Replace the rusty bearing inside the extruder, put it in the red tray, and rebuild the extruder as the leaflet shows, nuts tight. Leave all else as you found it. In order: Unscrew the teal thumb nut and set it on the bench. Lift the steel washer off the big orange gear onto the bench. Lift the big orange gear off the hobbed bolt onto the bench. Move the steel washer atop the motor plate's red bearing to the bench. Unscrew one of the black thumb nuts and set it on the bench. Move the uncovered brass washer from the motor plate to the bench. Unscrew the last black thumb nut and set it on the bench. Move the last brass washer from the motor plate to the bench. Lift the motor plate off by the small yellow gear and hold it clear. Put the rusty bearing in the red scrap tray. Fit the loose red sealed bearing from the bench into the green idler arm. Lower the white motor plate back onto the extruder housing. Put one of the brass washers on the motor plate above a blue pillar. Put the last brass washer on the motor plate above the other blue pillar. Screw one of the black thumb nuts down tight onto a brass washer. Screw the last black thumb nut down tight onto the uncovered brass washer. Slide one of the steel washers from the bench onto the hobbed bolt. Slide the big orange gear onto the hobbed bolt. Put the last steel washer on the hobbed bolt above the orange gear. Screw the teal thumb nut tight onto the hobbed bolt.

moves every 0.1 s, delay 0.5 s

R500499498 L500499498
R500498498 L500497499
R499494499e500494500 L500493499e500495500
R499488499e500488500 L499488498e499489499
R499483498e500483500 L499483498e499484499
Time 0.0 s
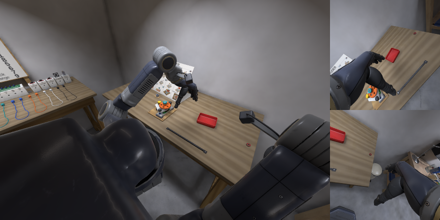C539 R575583290500600500586500552096t515488623i521606624m504606625r487607622l472604602e505585250 L524575363500600500415500448096t515512623i521394624m504394625r487393622l472396602e444575340 E559539

R500479498e500480501 L500478498e501481500
R500474499e501476502 L500474498e502477502
R500476499e501478501 L500476498e501479501
R499478498e500479500 L500478499e500480500
R499479498e500480500 L499479499e499480500
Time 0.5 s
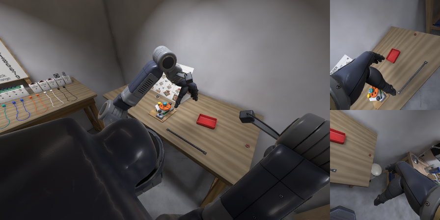C539 R575582290500600500585500552096t515488623i521606624m504606625r487607622l472604602e505586250 L524575363500600500415500448096t515512623i521394624m504394625r487393622l472396602e444575340 E559539

R500481498e500481500 L499481498e499482499
R500481498e500481500 L499480498e500482500
R500481499e500481500 L500480498e500482500
R499480499e501481500 L500480498e500481500
R500479498e501480500 L500479498e500480500
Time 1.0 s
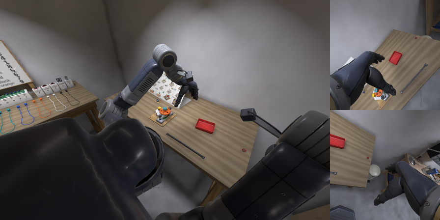C539 R575581290500600500586500552096t515488623i521606624m504606625r487607622l472604602e505585251 L524574363500600500415500448096t515512623i521394624m504394625r487393622l472396602e445575341 E559539

R500479498e500479500 L500478498e500480500
R500479498e500480500 L500479498e500480500
R499480499e500481500 L499480499e500481500
R499481499e500481500 L499481499e500482500
R500481498e500481500 L499480498e500482500
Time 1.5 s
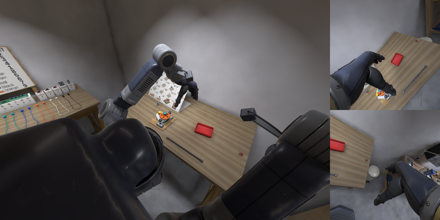C539 R575581290500600500585500552096t515488623i521606624m504606625r487607622l472604602e505585251 L524574363500600500415500448096t515512623i521394624m504394625r487393622l472396602e444575341 E559539

R500481498e500481500 L500481498e500482500
R500481498e500482500 L500481498e500482500
R499482498e500482500 L500481498e500483500
R499485498e500485499 L499484498e499485499
R499490498e499489497 L499490498e498489498
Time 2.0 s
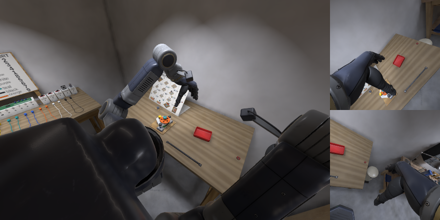C539 R575581290500600500586500552096t515488623i521606624m504606625r487607622l472604602e505585251 L524574363500600500415500448096t515512623i521394624m504394625r487393622l472396602e444575341 E559539

hold
L500498499
R500499499 L500498499
hold
hold
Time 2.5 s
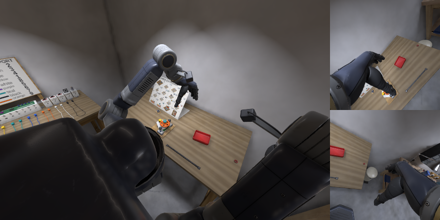C539 R575582290500600500586500552096t515488623i521606624m504606625r487607622l472604602e505585251 L524574363500600500415500448096t515512623i521394624m504394625r487393622l472396602e444575340 E559539

hold
B500503501
B501509503
B502515506
B502521508
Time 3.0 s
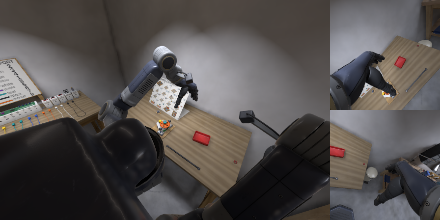C539 R575582290500600500586500552096t515488623i521606624m504606625r487607622l472604602e505585250 L524575363500600500415500448096t515512623i521394624m504394625r487393622l472396602e444575340 E559539

B503527510
B504532512
B504537514
B504541516
B504545517
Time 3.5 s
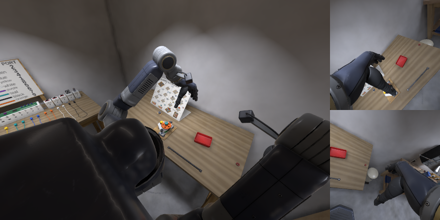C538 R574582291500600500585500552096t515488623i521606624m504606625r487607622l472604602e505585251 L524575363500600500415500448096t515512623i521394624m504394625r487393622l472396602e444575340 E559539

B504549519
B505552520
B506554521
B505556521
B505558522
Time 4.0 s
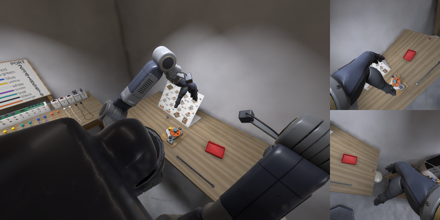C539 R574582291500600500585500552096t515488623i521606624m504606625r487607622l472604602e505585248 L524575363500600500415500448096t515512623i521394624m504394625r487393622l472396602e445575338 E559539

B506558522
B506558522
B505557522
B505556521
B505554520
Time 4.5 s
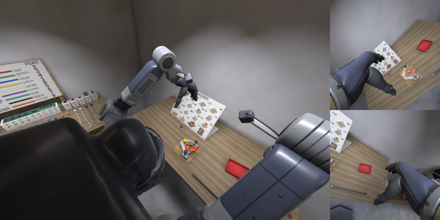C539 R574582290500600500585500552096t515488623i521606624m504606625r487607622l472604602e506585247 L524575363500600500415500448096t515512623i521394624m504394625r487393622l472396602e446575337 E559539

B505551520
B505548519
B505544517
B504540515
B503536513
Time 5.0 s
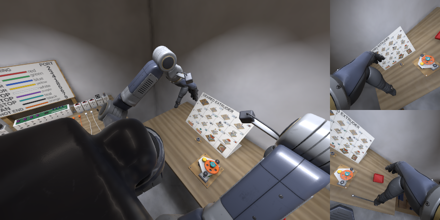C539 R575582290500600500585500552096t515488623i521606624m504606625r487607622l472604602e506585247 L524575362500600500415500448096t515512623i521394624m504394625r487393622l472396602e446575337 E559539

B503531512
B503525510
B502519507
B501513505
B501507503
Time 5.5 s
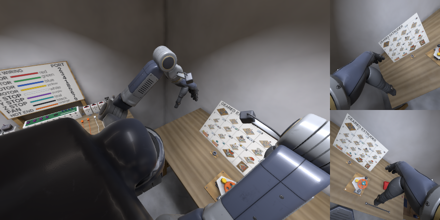C539 R575582290500600500586500552096t515488623i521606624m504606625r487607622l472604602e506585248 L524575362500600499415500448096t515512623i521394624m504394625r487393622l472396602e446574338 E559539

hold
hold
hold
hold
hold
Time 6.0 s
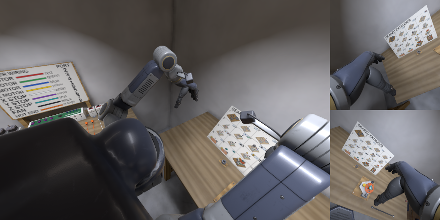C539 R575582290500600500585500552096t515488623i521606624m504606625r487607622l472604602e505585249 L524575362500600499415500448096t515512623i521394624m504394625r487393622l472396602e445574339 E559539

hold
hold
hold
hold
E494501
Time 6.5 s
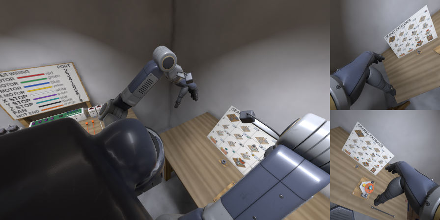C539 R575582290500600500586500552096t515488623i521606624m504606625r487607622l472604602e505585251 L524575363500600500415500448096t515512623i521394624m504394625r487393622l472396602e444575340 E559539

E474505
E442511
E409518
E381523
E365526
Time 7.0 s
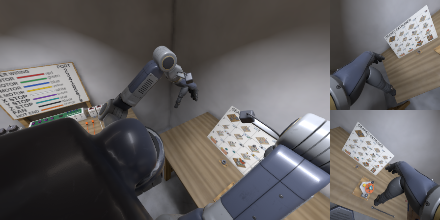C539 R575582290500600500585500552096t515488623i521606624m504606625r487607622l472604602e505585250 L524575363500600500415500448096t515512623i521394624m504394625r487393622l472396602e444575340 E559539

L500499498 E362527
E374525
E398520
E432513
hold
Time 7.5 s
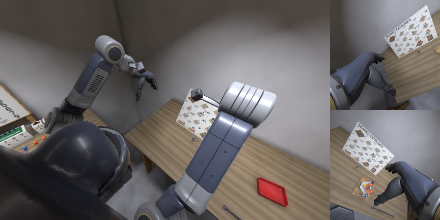C543 R542580317500600500557500582096t515488623i521606624m504606625r487607622l472604602e495583252 L467573362500600500443500418096t515512623i521394624m504394625r487393622l472396602e403573309 E535543

hold
hold
hold
hold
hold
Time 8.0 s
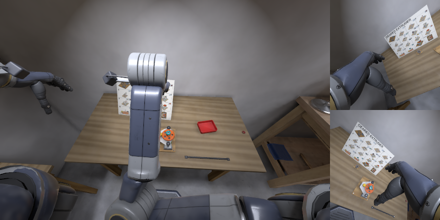C550 R486578328500600500503500600096t515488623i521606624m504606625r487607622l472604602e482581248 L398571324500600500498500400096t515512623i521394624m504394625r487393622l472396602e374570245 E502550

hold
Rm500498500
Ri498500500m500481499r500489501l500498501
Ri496500500m500456485r500458494l502476507
Ri495500500m502446462r502437467l506446496
Rm502461457r503451448l507440468
Ri498500500m502484470r502479458l505463455
Rl501490466
Rm500499494l500500486
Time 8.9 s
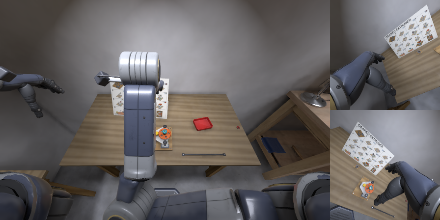C550 R483578328500600500500500600096t515488623i521606624m504600625r487604622l472604603e482580247 L395571322500600500501500400096t515512623i521394624m504394625r487393622l472396602e373570241 E500550

Rm500500496r500500498l500502495
R501499499m500500497r500500498l500501497
R501498501501499500500r500500498l501500498
R502496504502499500500r500500498l501500499
R502495507503498500500r500500498e502503510
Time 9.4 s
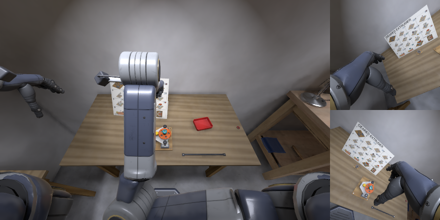C550 R483578328500600500500500600072t515488623i515605624m506544579r490540571l479538566e482580247 L395571322500600500501500400096t515512623i521394624m504394625r487393622l472396602e373570241 E500550

R502493511504497500500e504505515
R503491514505496500500r500501499e505505518
R504489517506494500500e506505522
R505488519507493499500e507507524
R505487521508493499500e509507525
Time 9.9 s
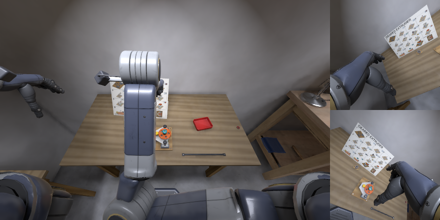C550 R483577329500600501499499600072t515488623i515606624m506544574r490539568l479539560e482580248 L395571322500600500501500400096t515512623i521394624m504394625r487393622l472396602e373570241 E500550

R506486523509492498500e512508527
R507486524510491496500e516509530
R509487524510491495500e519510532
R511488524509490494500e522510533
R512490525509490493500e525510533
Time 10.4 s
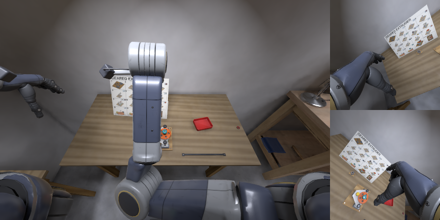C550 R484572338501599511489489599072t515488623i515606624m506544574r490540567l479539560e484583259 L395571322500600500501500400096t515512623i521394624m504394625r487393622l472396602e373570241 E500550

R514492525509490492500e529510533
R516496523508489491500e533511532
R518500522507489489500e536510530
R521504522505490489500e539510527
R524508521503490489500e543509525
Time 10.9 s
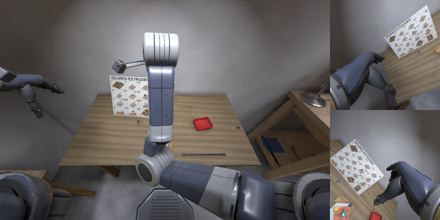C550 R488565353506596529471474592072t515488623i515606624m506544574r490540567l479539560e494588276 L395571321500600500501500400096t515512623i521394624m504394625r487393622l472396602e373570241 E500550

R526514518502490488500e546510521
R528519516500490488500e548510517
R530524514498489488500e549509513
R532528512496489489500e549509509
R533533508494490490500e550509504
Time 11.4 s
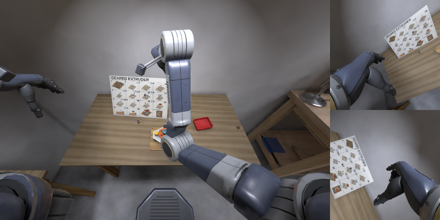C550 R497563367517588543448470580072t515488623i515606624m506544574r490540567l479539560e512593293 L395571321500600500501500400096t515512623i521394624m504394625r487393622l472396602e373570241 E500550

R535537504493490491500e550509499
R537540500492490493500e548509494
R537541496490491495500e546508491
R537542491489492496500e544506488
R536542487488492498500e541506484
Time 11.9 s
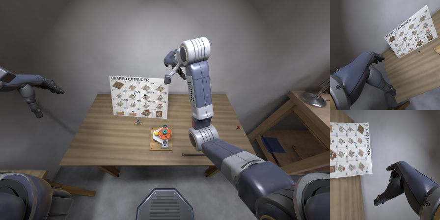C550 R513575376528584547428487568072t515488623i515606624m506544574r490540567l479539560e539599301 L395571321500600500501500400096t515512623i521394624m504394625r487393622l472396602e373571241 E500550

R535541484488493500500e537506482
R533540481488493502500e534506480
R530538479489494504500e531505478
R527534477489495505500e528504478
R524531475490496506500e524504478
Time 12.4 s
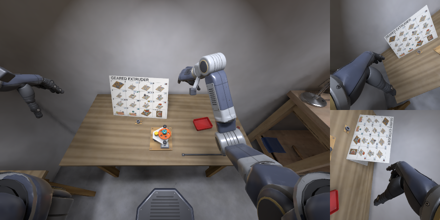C550 R532598376532587537416508554072t515488623i515606624m506544574r490540567l479539560e565603297 L395571321500600500501500400096t515512623i521394624m504394625r487393622l472396602e373570241 E500550

R521529475491497506500e520504478
R518526476491497507500e517503479
R515522477492498507500e515502481
R512518478494499507500e513502482
R510515480495499507500e510502483
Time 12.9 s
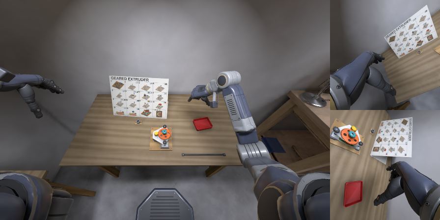C550 R549620365525595521410514540072t515488623i515606624m506544574r490540567l479539560e583607286 L395571321500600500501500400096t515512623i521394624m504394625r487393622l472396602e373571241 E500550

R509513482495499506500e508502486
R507511485496499506500e506501489
R504508488497500505500e504501490
R503505490498500504500e503501493
R503503493498500502500e503500496
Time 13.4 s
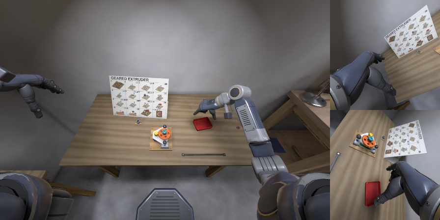C550 R557634352511599507406508534072t515488623i515606624m506544574r490540567l479539560e592609273 L395571321500600500501500400096t515512623i521394624m504394625r487393622l472396602e373571241 E500550

R502502496499500501500e502499498
R501500498
hold
hold
hold
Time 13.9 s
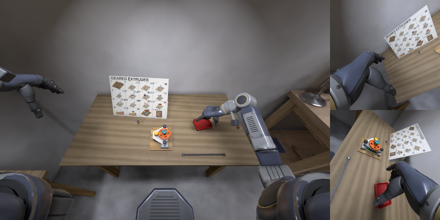C550 R560640344501600501406501533072t515488623i515606624m506544574r490540567l479539560e595610266 L395571321500600500501500400096t515512623i521394624m504394625r487393622l472396602e373571241 E500550

hold
hold
R501499498
hold
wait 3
Li501500500r500508501l500501501
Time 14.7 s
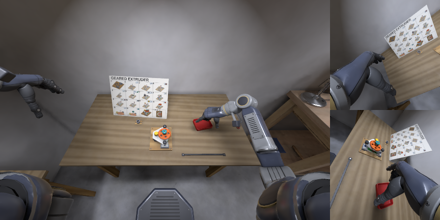C550 R560640343500600500406500533072t515488623i515606624m506544574r490540567l479539560e596610266 L395571321500600500501500400096t515512623i521394624m504394625r487393622l472396602e373571241 E500550

Li502500500m501500500r500538496l502520507
Li502500500m502500500r502562471l505552498
Lr502552450l507561471
Lr503524452l505539452
Ll502512463
Ll500500486
Ll501500498
Rt500508502i500492502 L505502500t500492501i500511501m500508500l500499497
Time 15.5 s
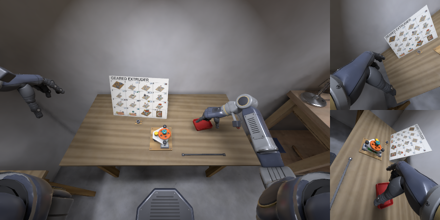C550 R560640343500600500406500533072t515488623i515606624m506544574r490540567l479539560e596610265 L395571321500600500501500400096t515512623i523395624m505394625r487436614l474422609e373571241 E500550

Rt500512502i500489502 L512507501500502500500t500488501i500515501m500512500l500499497
Rt500511501i500488501 L522514502500503500500t500487501i501513500m500512500
Rt500509498i500489494 L532522504500504500500t500488500i501511500m500512500
R501499499t500509493i500490490 L540528506500506500500t500487500i500512500m500512500
Rt500511487i501488483 L543529507500507500500t500488500i500512500m500512500e505515513
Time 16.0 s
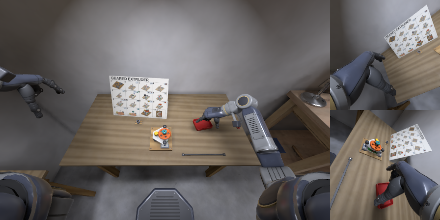C550 R560640343500600500406500533072t515488623i515606624m506544574r490540567l479539560e596610265 L395571321500600500501500400096t515512623i523394624m506394625r490460567l479462563e373571241 E500550

R500503499t501511484i501489487 L544529507500506500500t500488500i500512500m500512500e505514515
R500511499t501512488i501490493 L544529506501506500500t500490500i500505500m500511500e507514517
R500516499t501512494i501491499 L544530506501506500500t500498500i500504500m500505500e508515519
R500517498500500501500t501510498i501495500 L543530506500506499500t500498500m500504500e510514521
R500513498t501509500i501495500 L543529506500507499500t500497500i500503500r500500499e511514522
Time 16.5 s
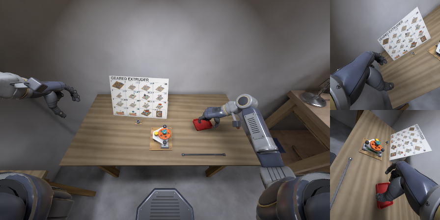C550 R560640343500600500406500533045t515505623i515585620m506544574r490540567l479539560e596610265 L408581324500600500494500400064t515493624i524416625m506413625r490460566l479461560e375577245 E500550

R500506499t500501500i500497499r500500499 L543529507500507500500t501482496i499509498m500509497r500500498l500500498e513514524
R500501499t500505497i502489495m500500498r500500497l500500498 L544530507501506500500t500496499i500502499m500502499r500500499l501500500e515514525
Rt500500499i500498500m500499500r500500499l499500500 L544530506501506500500t500503501i500497501m501498501r500500501e516514524
Rt500502501m500500501r500500501l500500501 L543529506500506500500l500500501e518513525
Rt501507498i501494498m500500499r500500499l500500499 L543529506500506500500t500504501e519514524
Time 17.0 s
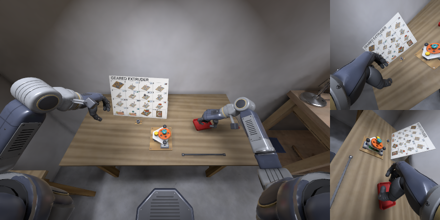C550 R560646343500600500406500533018t517523606i517569608m506544574r490540567l479539560e594612264 L433597328500600499482500402040t515482624i524427625m506426625r490460566l479461560e378584255 E500550

Rt500500501i499501501m500501500r500500501l501500500 L543530506501506499500i500499500m500499500e521513523
L543530507501506499500
Ri499505502m500500501r500500501 L542529507500506500500
L542529506500507500500
L542529506501506500500
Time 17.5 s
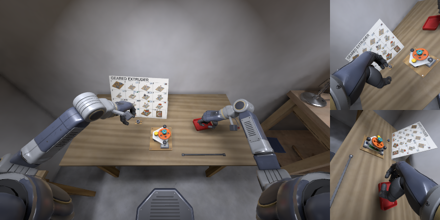C550 R560648343499600500406499533010t517529606i518564607m506543574r490540566l478539559e594613263 L457614333500600499470499405034t515477624i524428626m507429625r490460566l479461560e387592268 E500550

L541528506501506500500e526508518
L534523505501505499500e522504515
L522515504501503499500
L512508502
L504502500500501500500
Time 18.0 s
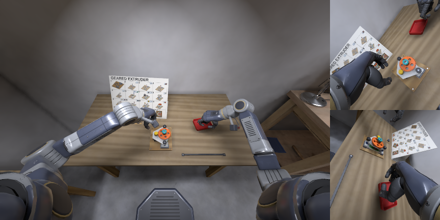C550 R560648343499600500406499533010t517529607i518565608m506544574r490540566l479539559e594613263 L481631337500600499458499409036t515478624i524427626m507428625r490460566l478461560e400599281 E500550

hold
hold
hold
hold
hold
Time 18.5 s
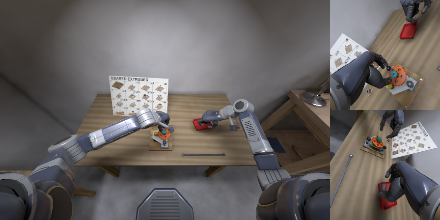C550 R560648343499600500406499533011t517529607i518565608m506544574r490540566l479539559e593613263 L497642340500600500451500413036t515478624i524427626m507428625r490460566l478461560e410602288 E500550

L498499499
hold
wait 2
L500500498501505500500
L500501498501513500500
L500502498500522500500
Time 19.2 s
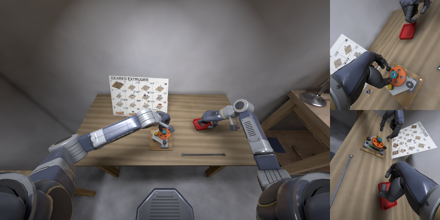C550 R560648343499600500406499533011t517529607i518565608m506544574r490540566l479539559e594613263 L497642340500600500451500413036t515478624i524427626m507428625r490460566l478461560e410601288 E500550

L499503498499530500500
L499503499500534500500
L500503499500536499500
L500503499500536499500
L500503499500536499500
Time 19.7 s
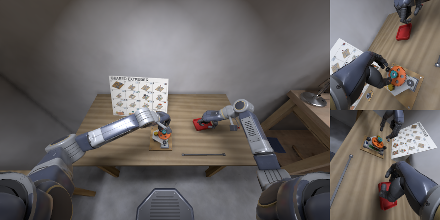C550 R560648343499600500406499533011t517529607i518565608m506544574r490540566l479539559e594613263 L497643339500600500439500421036t515478624i524427626m507428625r490460566l478461560e409600288 E500550

L500503498500537500500
L501503497500538500500
L501503497500537500500
L500503498500537499500e528492520
L500503498500537499500
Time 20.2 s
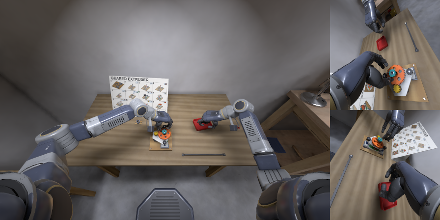C550 R560648343499600500406499533011t517529607i518565608m506544574r490540566l479539559e594613263 L497645339500600500403500474036t515478624i524427626m507428625r490460566l478461560e405591293 E500550

L500503498501536500500
L500504498501535500500
L500504498500534500500e538488515
L500503499500527500500e532488512
L500503499500520500500
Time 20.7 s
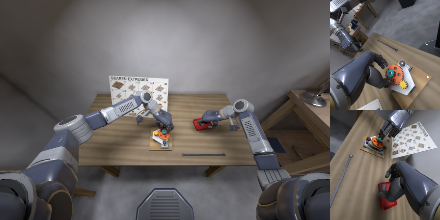C550 R560648343499600500406499533011t517529607i518565608m506544574r490540566l479539559e594613263 L497647339500600500410500543036t515478624i524427626m507428625r490460566l478461560e416588301 E500550

L499506498501513500500
L498509498501508500500
L498511499500504500500
L499510499
hold
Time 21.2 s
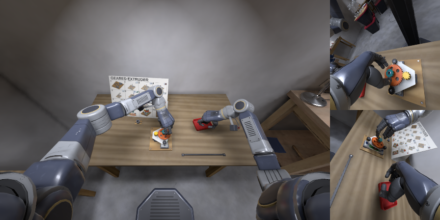C550 R560648343499600500406499533011t517529607i518565608m506544574r490540566l479539559e593613263 L497649338500600500449501586036t515478624i524427626m507428625r490460566l478461560e434583310 E500550

L499501499
hold
hold
Lt500495500i500505500m500504500
Li500506500m500505500
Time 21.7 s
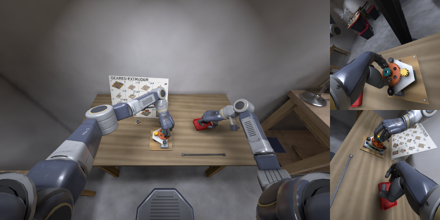C550 R560648343499600500406499533011t517529607i518565608m506544574r490540566l479539559e594613263 L497654338500600500459500591036t515478624i524427626m507428625r490460566l478461560e441584310 E500550

L499499498500498500500t500495500i500506500m500505500
L499499498500497500500t500495500i500506500m500505500
L499499498501496500500t499500500i500507500m500505500
L500499498500492500500t500498499i500502499m500501499
L499499498500476500500t502483495i499507497m499506497r500500498l500500499
L499499498500459500500t504467488i498513495m499512494r500500497l501500497e456513485
L499498498500451500500t506460482i497519493m499517492r500500497
